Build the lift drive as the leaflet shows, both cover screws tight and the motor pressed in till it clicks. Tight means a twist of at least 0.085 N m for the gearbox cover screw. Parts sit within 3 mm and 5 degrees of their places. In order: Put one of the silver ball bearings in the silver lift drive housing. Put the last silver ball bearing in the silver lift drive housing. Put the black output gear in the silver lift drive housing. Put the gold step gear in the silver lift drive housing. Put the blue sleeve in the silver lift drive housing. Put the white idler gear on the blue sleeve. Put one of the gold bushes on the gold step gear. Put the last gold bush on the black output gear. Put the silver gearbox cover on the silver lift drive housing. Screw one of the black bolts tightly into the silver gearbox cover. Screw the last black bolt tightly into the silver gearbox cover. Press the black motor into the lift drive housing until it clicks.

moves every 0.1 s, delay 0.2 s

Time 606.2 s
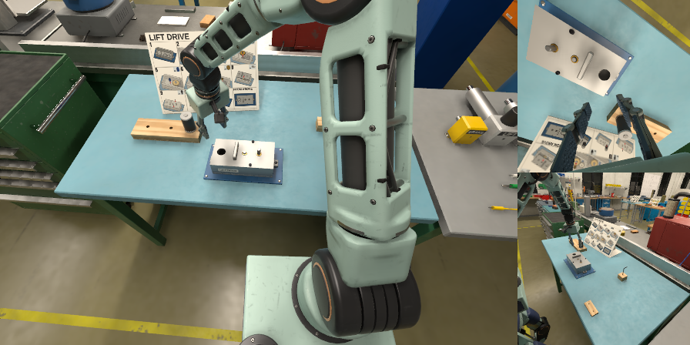C557 R461633384491597524436513424058e522517319

R482499515510450489504e504513514
R482498514511451488500e501513513
R481499515511451487500
R482499514511452487500
R482499514511452486500
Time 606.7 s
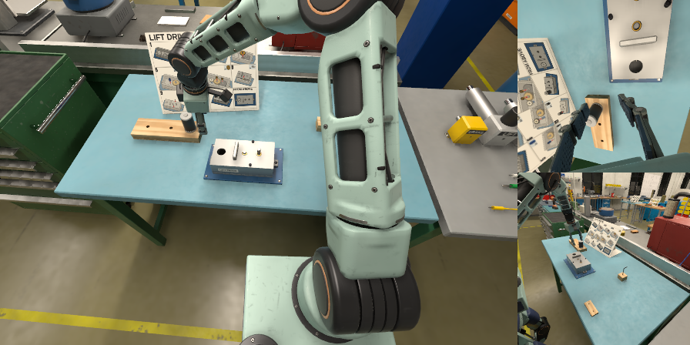C557 R451632392487594531527534410066e524525327

R482499515512452485500
R481499514513453485505
R481500514513452484500
R482502514513453483500
R483506514513455483496e496517511
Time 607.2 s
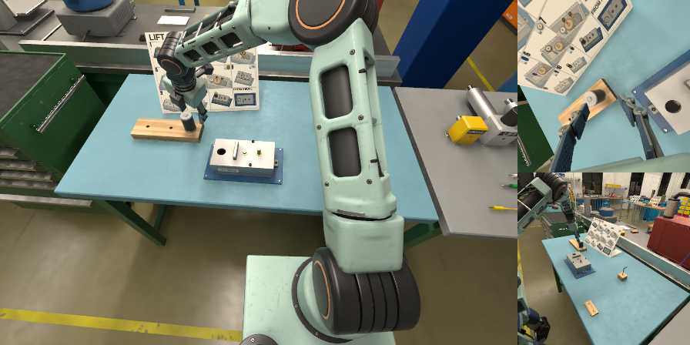C557 R441632400484591538593527474071e521533333

R484507512513458484500e496517510
R489506509510469488500
R492503506506479492500
R497502502503490496500
hold
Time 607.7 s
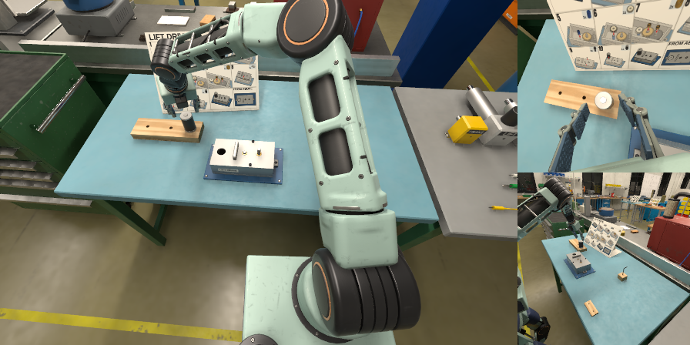C557 R433634405481588543591500541067e519541337

R500500500
hold
hold
R500504500
R500510500
R500518500
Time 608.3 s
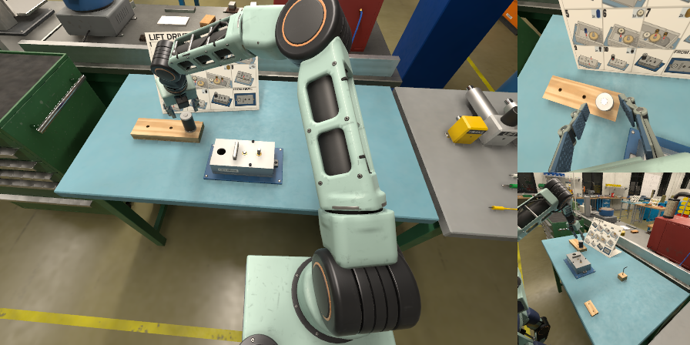C557 R433635405481588543590499543067e519541337

R500523501500500501500
R500524501
R500520501
R500513500
R500507499
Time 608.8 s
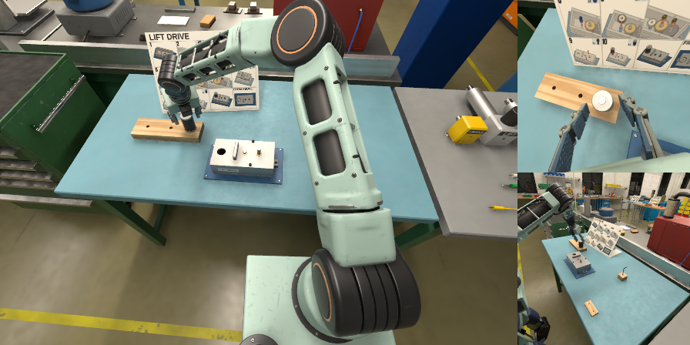C557 R433645406480588543590500543067e517546339

R500502499
hold
hold
R500500500500500500469
hold
hold
